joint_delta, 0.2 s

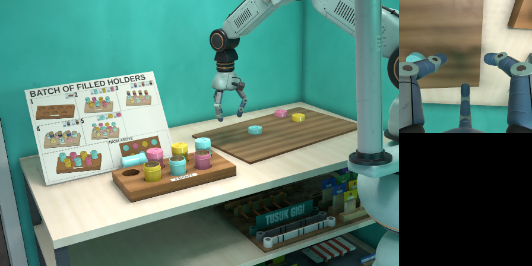R joints -19 47 74 -4 52 -43, 580 199 119, 3 -1 -100, 44 90 1, 68, tips 0 -42 147, 36 21 147, -36 21 147. Torso joints 302. Base. Camera -816 958 602, 86 -40 -33, -44 -90 -5

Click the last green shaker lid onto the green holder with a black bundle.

R550508483510512444499t500500500i500500500m500500500 B500500500
